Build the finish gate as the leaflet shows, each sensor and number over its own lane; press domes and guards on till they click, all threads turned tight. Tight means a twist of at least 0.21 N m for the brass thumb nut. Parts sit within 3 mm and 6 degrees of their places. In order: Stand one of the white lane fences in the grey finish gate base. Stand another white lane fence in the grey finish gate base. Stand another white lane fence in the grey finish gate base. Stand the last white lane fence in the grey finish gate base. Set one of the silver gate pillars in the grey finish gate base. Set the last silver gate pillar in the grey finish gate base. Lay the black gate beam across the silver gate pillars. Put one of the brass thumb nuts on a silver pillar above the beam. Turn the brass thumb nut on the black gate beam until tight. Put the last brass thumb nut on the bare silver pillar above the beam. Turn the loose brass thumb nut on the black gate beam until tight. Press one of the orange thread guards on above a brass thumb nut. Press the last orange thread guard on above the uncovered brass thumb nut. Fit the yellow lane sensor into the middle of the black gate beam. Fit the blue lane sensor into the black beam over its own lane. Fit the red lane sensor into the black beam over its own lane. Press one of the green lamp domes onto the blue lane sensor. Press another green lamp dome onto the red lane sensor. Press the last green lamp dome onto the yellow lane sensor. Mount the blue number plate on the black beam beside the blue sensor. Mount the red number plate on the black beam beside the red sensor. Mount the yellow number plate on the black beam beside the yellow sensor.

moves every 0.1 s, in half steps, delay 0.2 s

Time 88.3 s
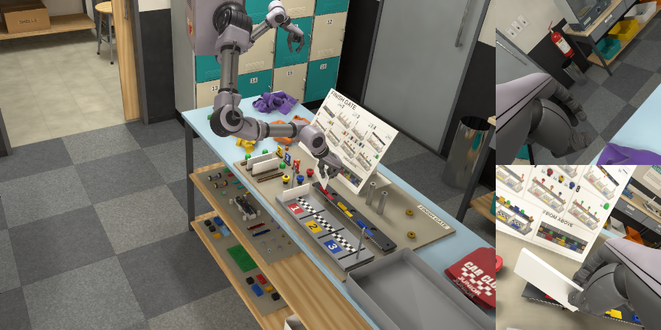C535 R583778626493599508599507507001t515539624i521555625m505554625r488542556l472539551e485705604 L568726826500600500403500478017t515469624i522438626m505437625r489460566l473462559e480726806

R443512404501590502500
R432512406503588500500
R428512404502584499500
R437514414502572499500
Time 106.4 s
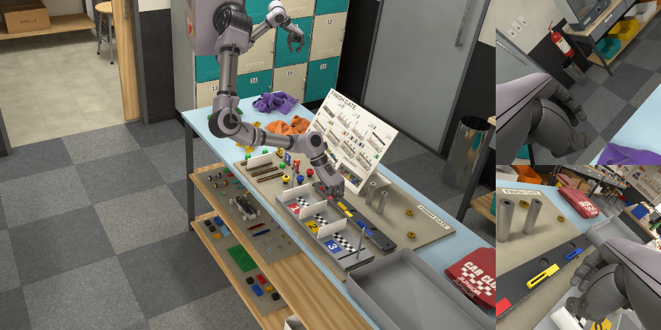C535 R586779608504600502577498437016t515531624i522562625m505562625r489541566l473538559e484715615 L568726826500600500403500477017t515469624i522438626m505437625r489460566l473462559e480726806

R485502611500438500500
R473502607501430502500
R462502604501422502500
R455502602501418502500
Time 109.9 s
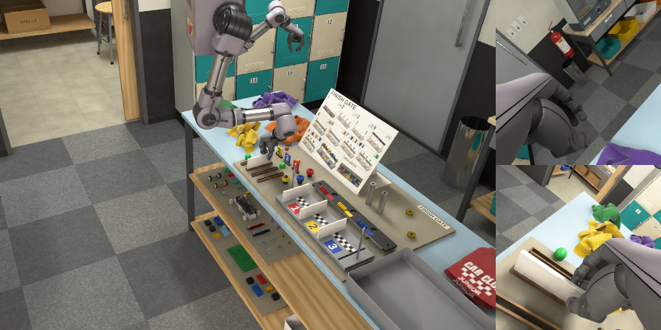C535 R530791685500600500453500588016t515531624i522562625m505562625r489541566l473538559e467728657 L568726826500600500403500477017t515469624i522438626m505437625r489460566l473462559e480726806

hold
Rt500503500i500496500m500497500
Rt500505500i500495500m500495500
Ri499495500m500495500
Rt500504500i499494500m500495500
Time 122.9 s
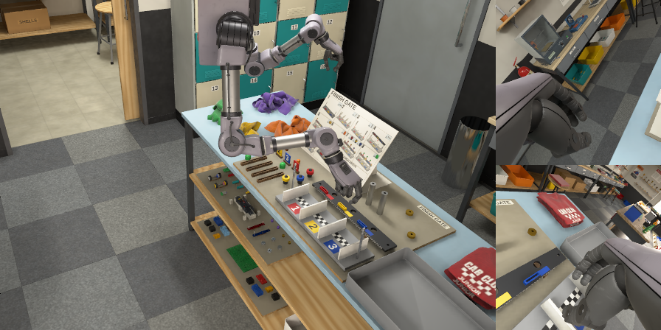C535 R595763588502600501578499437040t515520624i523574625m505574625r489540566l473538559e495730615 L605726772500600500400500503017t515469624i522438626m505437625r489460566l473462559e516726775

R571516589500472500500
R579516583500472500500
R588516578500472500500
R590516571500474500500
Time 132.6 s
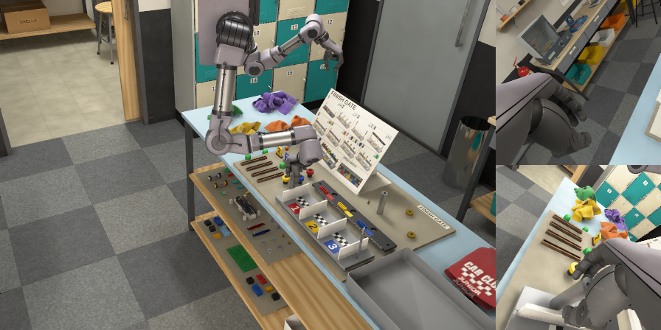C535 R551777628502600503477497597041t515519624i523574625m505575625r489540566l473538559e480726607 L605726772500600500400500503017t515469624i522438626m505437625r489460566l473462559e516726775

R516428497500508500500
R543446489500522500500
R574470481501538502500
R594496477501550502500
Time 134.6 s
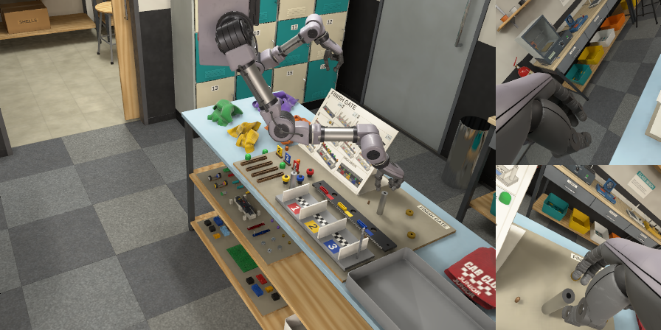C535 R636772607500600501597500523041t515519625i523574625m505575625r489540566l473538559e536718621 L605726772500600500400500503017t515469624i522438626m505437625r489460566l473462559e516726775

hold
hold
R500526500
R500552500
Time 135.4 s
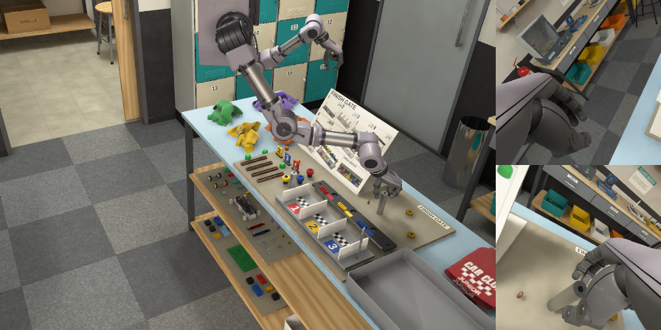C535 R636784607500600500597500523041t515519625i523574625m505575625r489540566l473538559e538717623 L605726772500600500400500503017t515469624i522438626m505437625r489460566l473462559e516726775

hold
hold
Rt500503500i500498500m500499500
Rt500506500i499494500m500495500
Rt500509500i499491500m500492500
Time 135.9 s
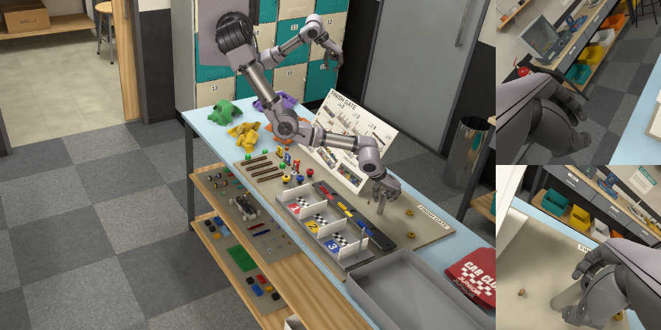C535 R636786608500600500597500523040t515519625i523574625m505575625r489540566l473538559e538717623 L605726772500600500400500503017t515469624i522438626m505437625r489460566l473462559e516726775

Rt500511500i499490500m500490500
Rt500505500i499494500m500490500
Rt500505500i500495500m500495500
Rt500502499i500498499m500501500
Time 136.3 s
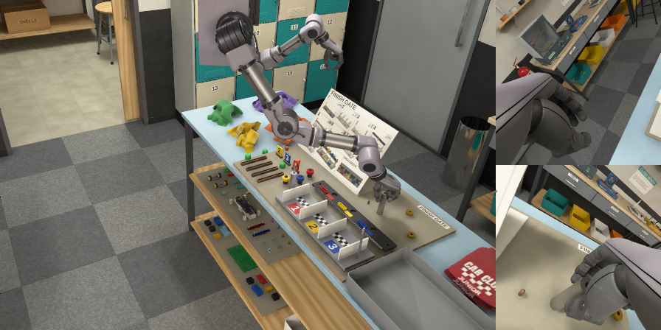C535 R636786608501600500597500523020t515529625i522564626m505565625r489540566l473538559e538717623 L605726772500600500400500503017t515469624i522438626m505437625r489460566l473462559e516726775

Rt502514496i500494498m500497498r500500499l500500499
Rt503525491i499489496m500491496r500500497l500500497
Rt502521493
R500494500t502520493i499488496m500490496r500500497l500500498
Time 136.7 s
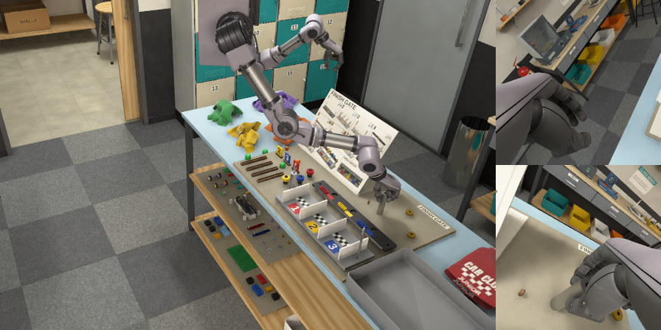C535 R636786608500600500597500523016t515532624i522563625m505563625r489540565l473538558e538717623 L605726772500600500400500503017t515469624i522438626m505437625r489460566l473462559e516726775

R500470500r500500497l500500498
R502446499m500490496l500500498
R502432499r500500497l500500498
R500438500t503523491i499487496m500489495l500501498
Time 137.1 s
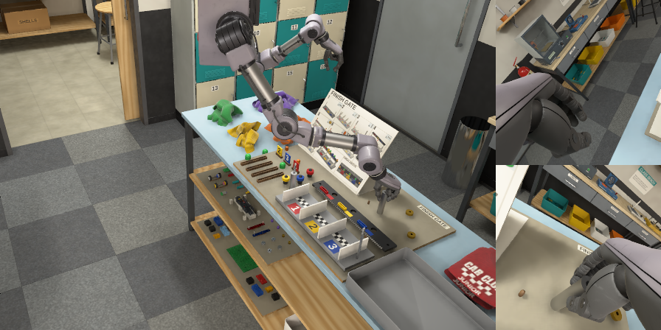C535 R636782608501600500597499523015t515532624i522562625m505563625r489540561l473538555e536718623 L605726772500600500400500503017t515469624i522438626m505437625r489460566l473462559e516726775

R500462500t503526489i499485495m500487494r500501497l500501498
Rt504528488i499484494m500486494l500501498
Rr500501498l500501498
R500498500r500501498
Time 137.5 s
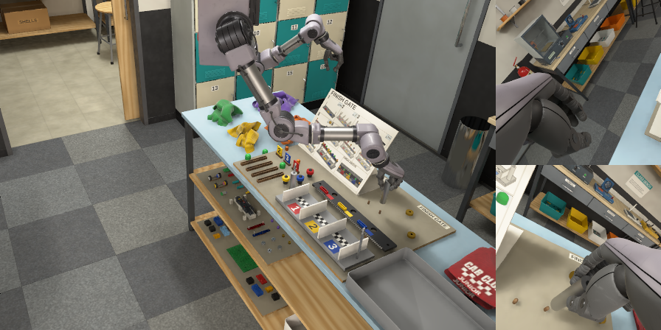C535 R636771608501600500597500523014t515533624i522562625m505563625r488541558l473539553e535719622 L605726772500600500400500503017t515469624i522438626m505437625r489460566l473462559e516726775

Rt503526489m500487494r500501499l500501499
Rt503525490i499485495r500501499
Rt503523491i499486495m500488495 B499499500
Rt503522491i499487495 B497491500
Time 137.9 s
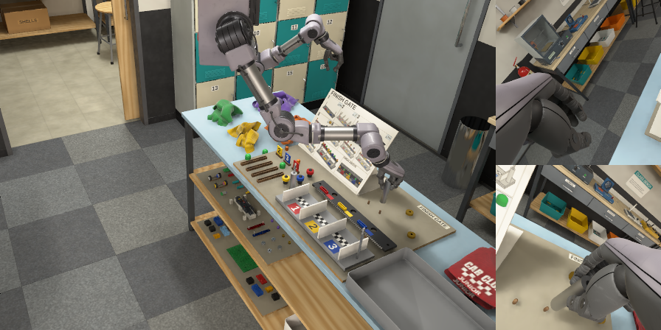C535 R636771608500600500597500523014t514533624i522562625m505563625r488542556l472540551e535719622 L605726772500600500400500503017t515469624i522438626m505437625r489460566l473462559e516726775

Rt503521492m500489495 B494477501
Ri499488496 B490462501
Rt504523491i499487496 B488453501
Rt504524491m500488495 B487451501
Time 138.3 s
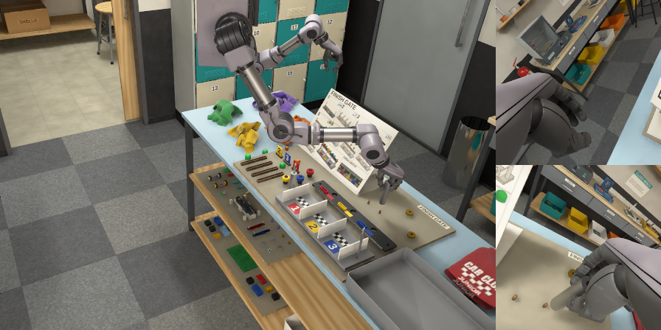C535 R634771600501600500597500523015t514532624i522562625m505563625r488543556l472540551e533719613 L602726764500600500400500503017t515469624i522438626m505437625r489460566l473462559e513726767

Ri499486495 B489457501
Rt503524491 B492471501
Rm500489495 B496488500
hold
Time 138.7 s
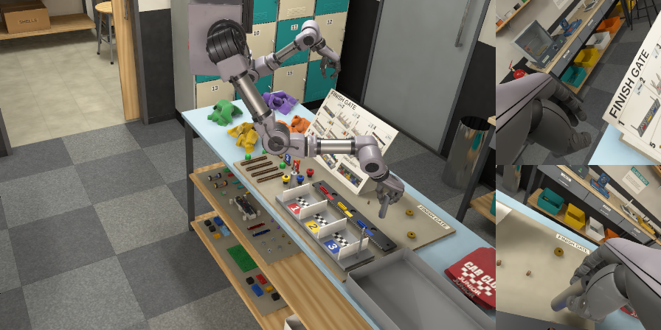C535 R628771582500600500597500523015t515533624i522562625m505562625r488543556l472540551e527719595 L597727747500600500400500503017t515469624i522438626m505437625r489460566l473462559e507726749

hold
hold
R500500497
hold
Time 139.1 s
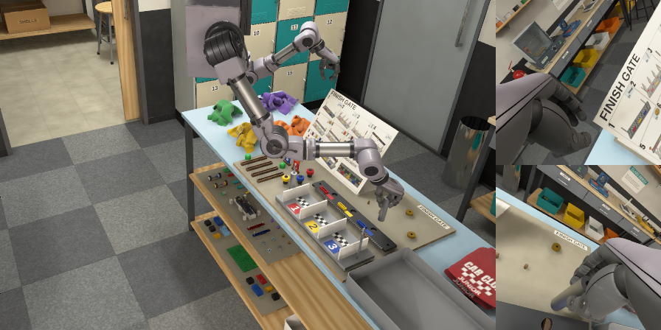C535 R628771582501600500597500523015t515533624i522562625m505562625r488543556l472540551e527719595 L597726746500600500400500503017t515469624i522438626m505437625r489460566l473462559e507726749

hold
Rt503523491i499487495
hold
hold
R470506496502500499500
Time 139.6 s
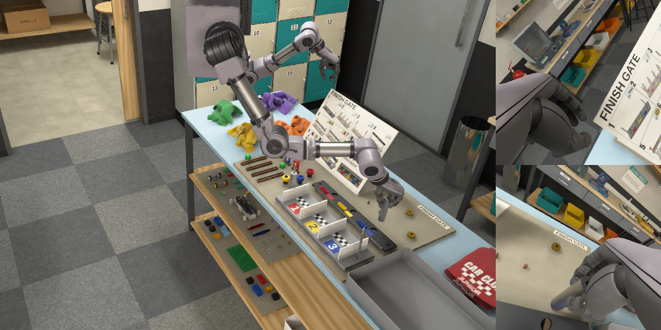C535 R628771581500600500597500523015t515533624i522562625m505562625r488543556l472540551e527719595 L597726746500600500400500503017t515469624i522438626m505437625r489460566l473462559e507726749

R441506487t503525490i499486495m500488494
R435482461502500499500
R452446435
R462426419
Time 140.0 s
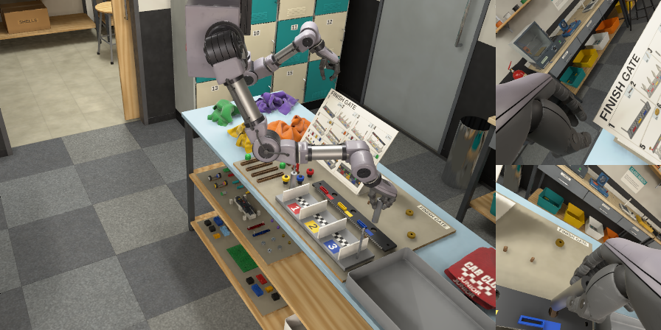C535 R619771578501600501597498523015t515533624i522562625m505562624r488543556l472540551e517723590 L596726746500600500400500503017t515469624i522438626m505437625r489460566l473462559e507726749

R462426419500500500500
R462424419
R461426420
R455430417
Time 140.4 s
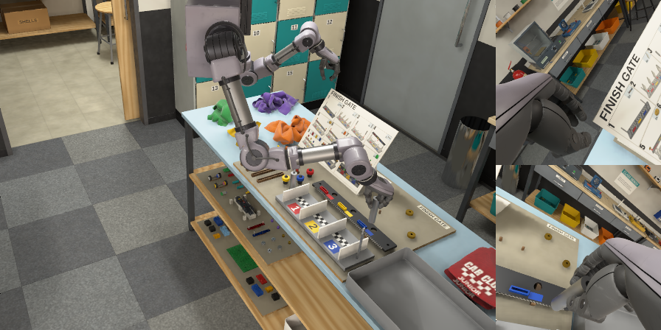C535 R611755561502600500597498523015t515533624i522562625m505562624r488543556l472540551e508719572 L597726746500600500400500503017t515469624i522438626m505437625r489460566l473462559e507726749

R452442417502500499500
R458468433
R467492452
R482500476
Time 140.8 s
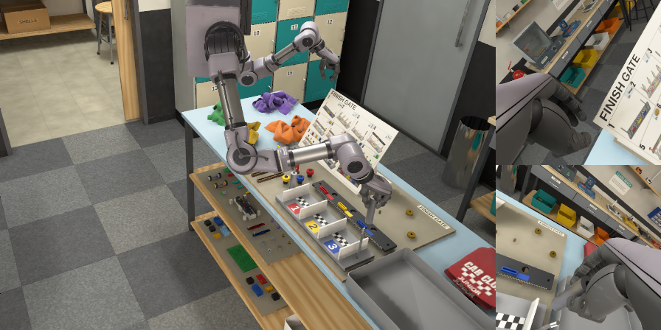C535 R600743543503600500597497523015t515533624i522562625m505562624r488543556l472540551e497706551 L596726746500600500400500503017t515469624i522438626m505437625r489460566l473462559e507726749

R492500491
R500500500
hold
hold
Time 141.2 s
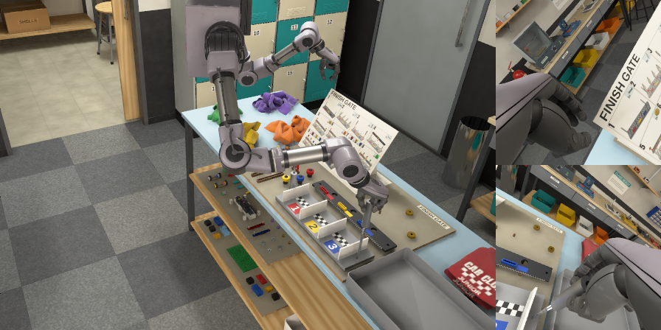C535 R599744541503600501597497523015t515533624i522562625m505562624r488543556l472540551e494703547 L597726746500600500400500503017t515469624i522438626m505437625r489460566l473462559e507726749

hold
R500508500502500499500
R498514501
R498518501503500500500
R500514500
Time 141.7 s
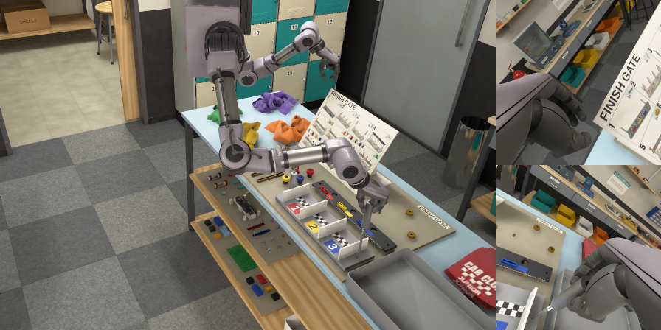C535 R599745542503600501597496523015t515533624i522562625m505562624r488543556l472540551e494704548 L597726746500600500400500503017t515469624i522438626m505437625r489460566l473462559e507726749

hold
R500502500
R500500500
hold
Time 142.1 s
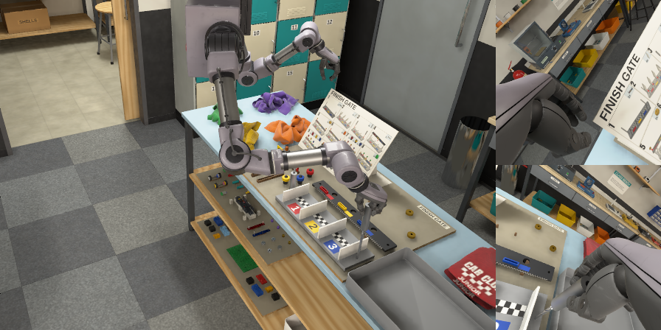C535 R599747542503600502597496523015t515533624i522562625m505562624r488543556l472540551e494705548 L597726746500600500400500503017t515469624i522438626m505437625r489460566l473462559e507726749

R500504500
R500532500
R500564500
R500586500
R500596500
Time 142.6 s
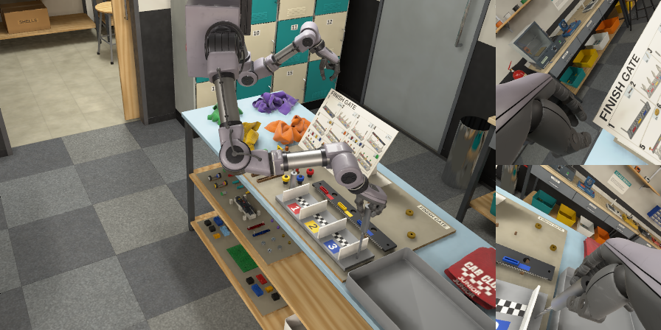C535 R599752542503600503597496523015t515533624i522562625m505562624r488543556l472540551e495708552 L597726746500600500400500503017t515469624i522438626m505437625r489460566l473462559e507726749

R500596500
R500592500
R498572501
R498548501t504526490i499485495
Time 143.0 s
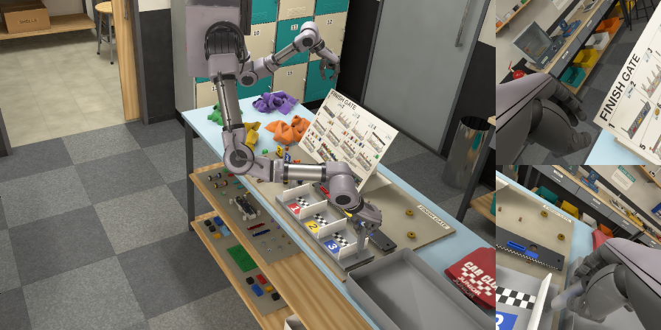C535 R599772542503600503597496523014t514533624i522562625m505562624r488543556l472540551e499714561 L597726746500600500400500503017t515469624i522438626m505437625r489460566l473462559e507726749

R498524501m500487495
hold
Rt504525490
Rm500488495
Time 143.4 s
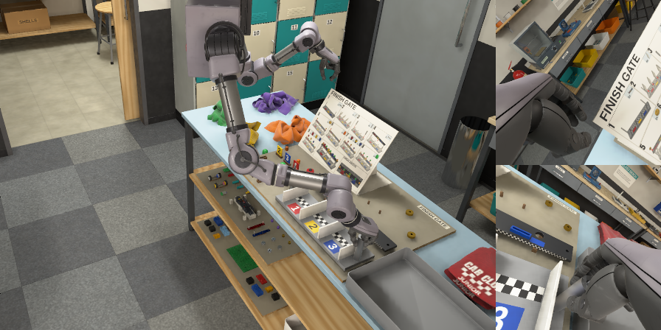C535 R599780542503600502597496523014t514533624i522562625m505563625r488543556l472540551e501716563 L597726746500600500400500503017t515469624i522438626m505437625r489460566l473462559e507726749

Rt503518494i499489496m500491496
Rt501506498i500496499m500497499
Rt500499500i500501500m500501500
R497504500
Ri500501500m500501500
Rt500499500i500501500
Rt500497500i500503500m500502500
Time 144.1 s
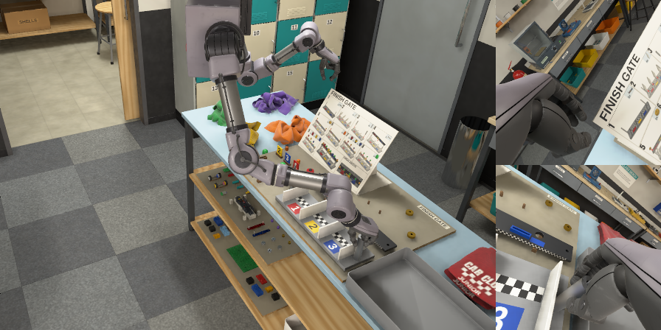C535 R599781542503600502597496523019t514531624i522564626m505565625r488543556l472540551e501716563 L597726746500600500400500503017t515469624i522438626m505437625r489460566l473462559e507726749

Rt500492500i501507500m500506500r500499503l500499502
Rt501490500i501509500m500511500r500498506l500499504
Rt501492500i501508500r500498508l500499504
Ri500504500m500504500l500499505
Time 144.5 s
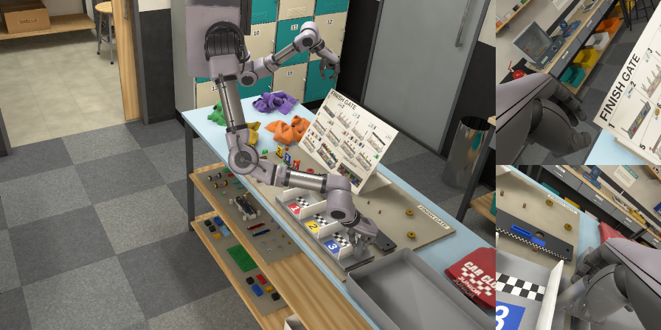C535 R598781542503600502597496523028t514526624i522569626m505569625r488542557l472539552e501716563 L597726746500600500400500503017t515469624i522438626m505437625r489460566l473462559e507726749

Rm500499500r500500504l500499504
R502494499l500499504
R502468499m500499500r500500502
R500440500
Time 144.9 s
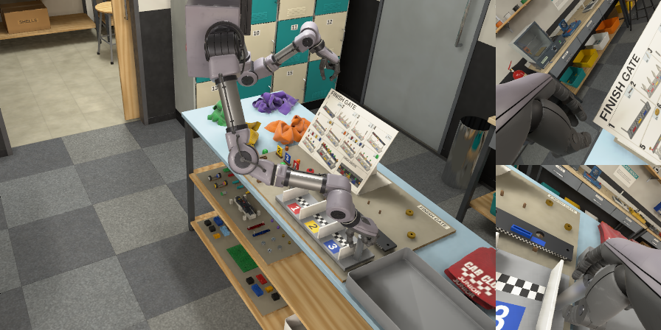C535 R599781542503600502597496523040t515520624i523574626m505575625r489540565l473538558e501716563 L597726746500600500400500503017t515469624i522438626m505437625r489460566l473462559e507726749

R500422500
R500418500
R500420500
R500432500
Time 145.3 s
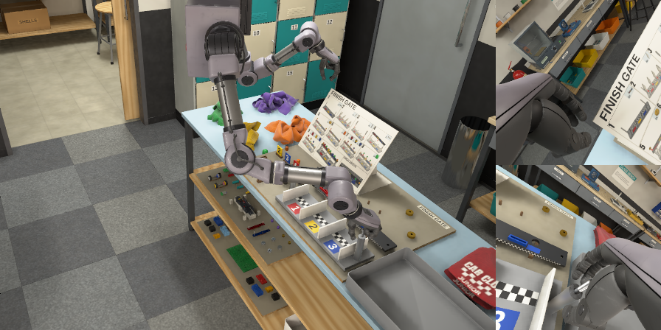C535 R599766542503600502597496523040t515519624i523574626m505574625r489540566l473537560e497712557 L597726746500600500400500503017t515469624i522438626m505437625r489460566l473462559e507726749

R500460500
hold
R500500500
hold
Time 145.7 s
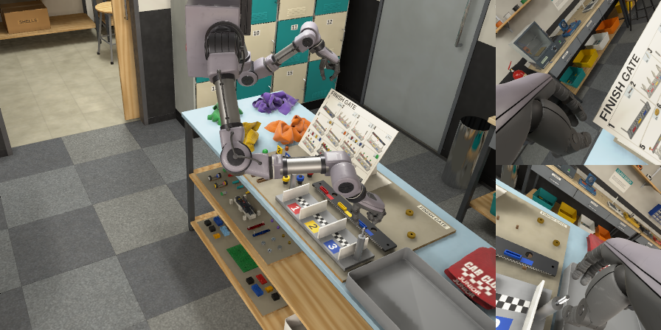C535 R599756542503600502597496523040t515519624i523574626m505574625r489540566l473537560e495709553 L597726746500600500400500503017t515469624i522438626m505437625r489460566l473462559e507726749

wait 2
Rt500499500i500502500
Rt500492502i501509502m500505501r500499505l500500501
Rt500481502i502520502m500516502r500501525l501498514
Rt500474500i502523500m500525501r499527550l499510538
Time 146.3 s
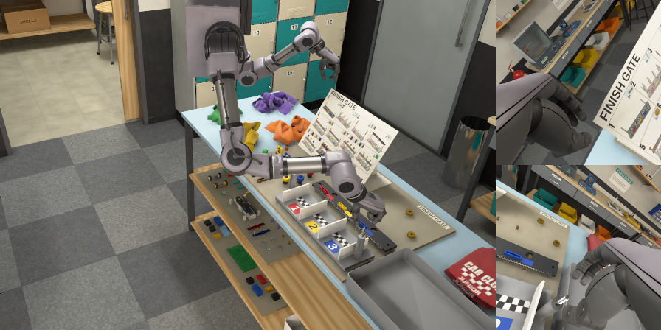C535 R599756541503600502597496523044t515517625i523578626m505575625r489540567l473537560e495709553 L597726746500600500400500503017t515469624i522438626m505437625r489460566l473462559e507726749

Rt500477497i502520496m500525499r496554548l492542546
Ri501511497m500517498r495562527l487563527
Rr497534507l490548506
Rr499516498l495526494
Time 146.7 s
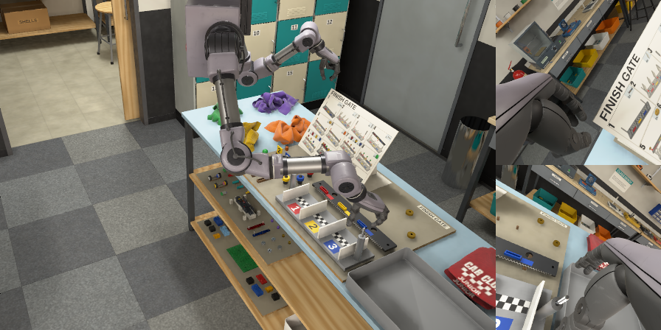C535 R599756541503600502597496523096t515490624i526601626m505604626r486588623l466575610e495709553 L597726746500600500400500503017t515469624i522438626m505437625r489460566l473462559e507726749

Rr499507498
R502508517500498500500t500503501i500496501m500496500r500501499l502491504
R506524547500494500500t500507501i499492501m500493500r500494500l502493503
R511540577498490501500t500510501i499490500m500490500r501490500l501494503
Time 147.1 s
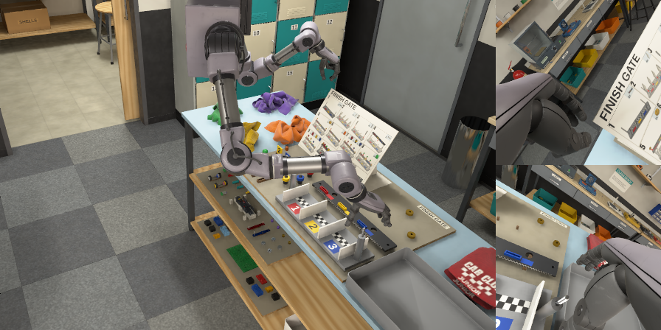C535 R599757544503600502597496524096t515489623i526602625m505604625r484603622l462595607e495709554 L597726746500600500400500503017t515469624i522438626m505437625r489460566l473462559e507726749

R514550599498488501500t500510501i499490500m500490500r501490500l500498501
R515552606498486501500t500510500i500496500m500489500r500496500l501497501
R516554610498486501500t500505500i500496500m500495500r500496500l501497501
R516554608498486501500t500504500i500496500m500496500r500496500
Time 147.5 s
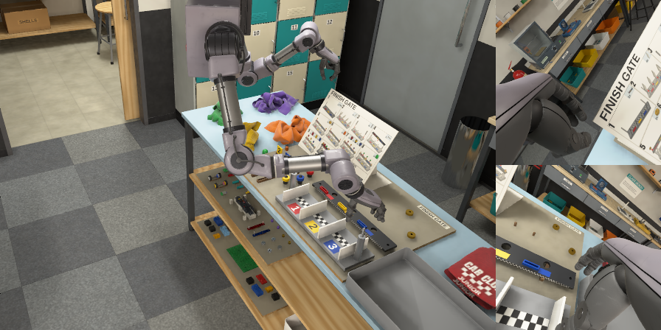C535 R601767562502600502595497532077t515501625i525592626m505593625r485593622l463590609e499720569 L597726746500600500400500503017t515469624i522438626m505437625r489460566l473462559e507726749

R514556609498486501500t500503500i500498500m500499500
R514554609498486501500t501514500i500494500m500495500
R514554609498486501500t501500500i500499500m500499500
R514552593498488501500t500498500
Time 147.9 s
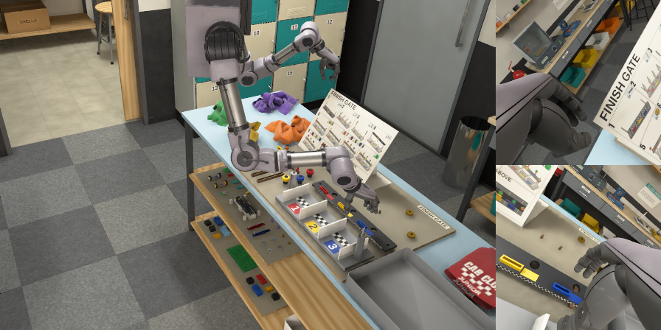C535 R604779586501600501591499542066t515508625i524588626m505589625r485589622l464587610e504727591 L597726746500600500400500503017t515469624i522438626m505437625r489460566l473462559e507726749

R510550570498492501500
R505538543498496501500
R502516517
Rt500499500
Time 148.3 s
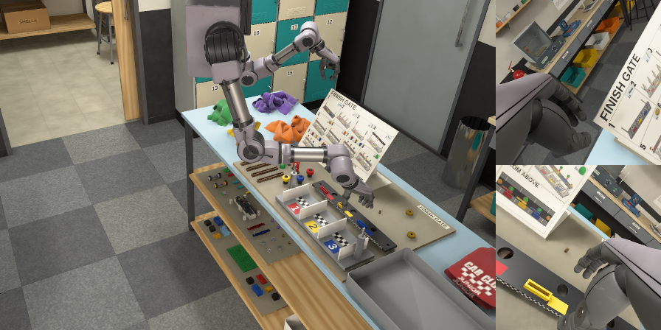C535 R606789602500600500588500547067t515506625i524588625m505588625r485589622l464587610e509728604 L597726746500600500400500503017t515469624i522438626m505437625r489460566l473462559e507726749

R499500498
hold
R500510500
R500528500
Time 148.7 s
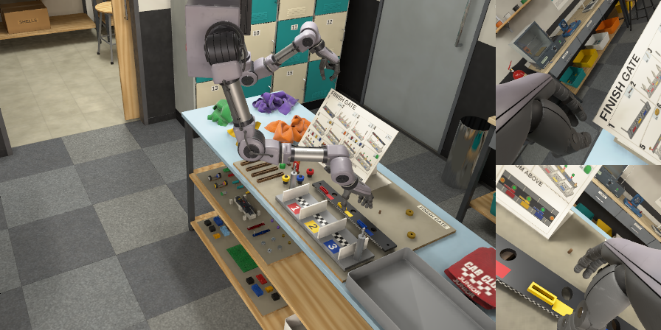C535 R606789602500600500588500547068t515505625i524588625m505588625r485589622l464587610e509728604 L597726746500600500400500503017t515469624i522438626m505437625r489460566l473462559e507726749

R500538500
R500542500
R500532500
R500514500
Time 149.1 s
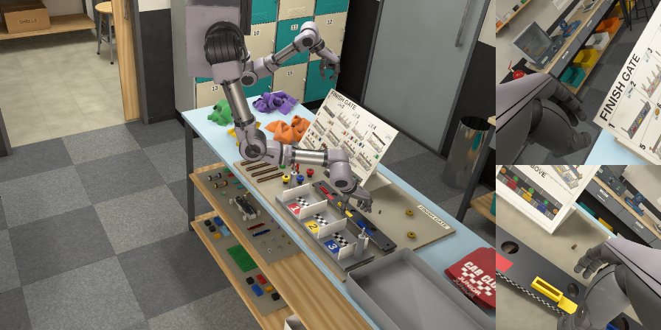C535 R606797602500600500588500547068t515505625i524588625m505588625r485589622l464587610e510728605 L597726746500600500400500503017t515469624i522438626m505437625r489460566l473462559e507726749

hold
R500500500500498500500
hold
hold
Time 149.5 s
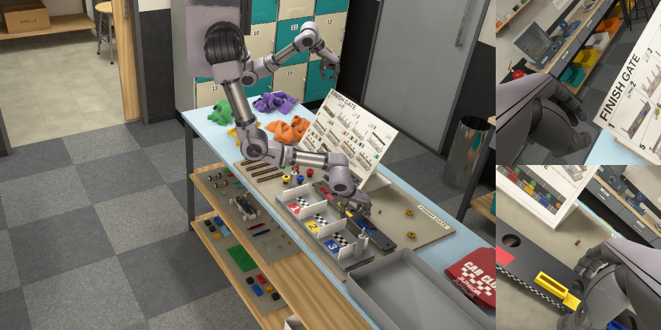C535 R606798602500600500588500548068t515505625i524588625m505588625r485589622l464587610e511728605 L597726746500600500400500503017t515469624i522438626m505437625r489460566l473462559e507726749

Rt500502500i500497500m500496500r500497500l500498500
Rt500506500i499493500m500493500r501494500l501495500
Rt500509500i499490500m500490500r501491500l502493499
Rt500511500i499490500m500490500r501490500l501495498
Rt500510500i500501500m500495500r500495500
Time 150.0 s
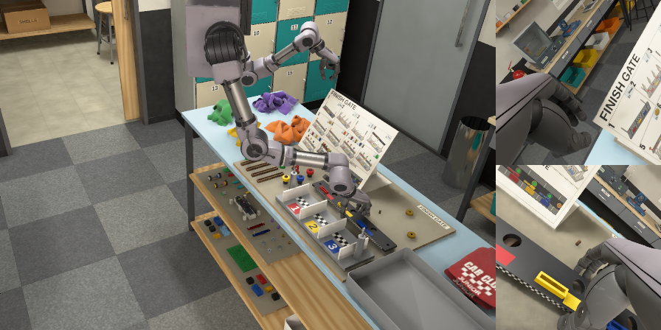C535 R607798602500600500588500548056t515511625i524582626m505582625r486583622l465580611e511728604 L597726746500600500400500503017t515469624i522438626m505437625r489460566l473462559e507726749

Rt500507499i500497499m500499499r500495500l500498499
Rt502526495i499487498m500495498r500497499
Rt503541488i498478496m500489497r500494499
R500486500t504545485i498476495m500487497r500493499
R500462500t504546484i498473494m500484497l500499500
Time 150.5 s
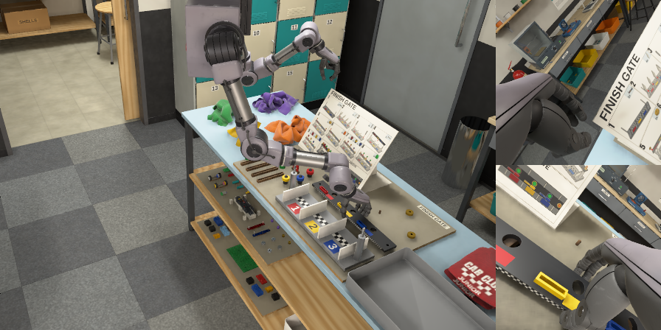C535 R606798601500600500588500548051t515514624i523579625m505580625r486579622l466576609e511728604 L597726746500600500400500503017t515469624i522438626m505437625r489460566l473462559e507726749

R502456499l501497500
R502472499m500484496
Rt504544485i498474494
Rt504540487i498477495m500486496r500494499
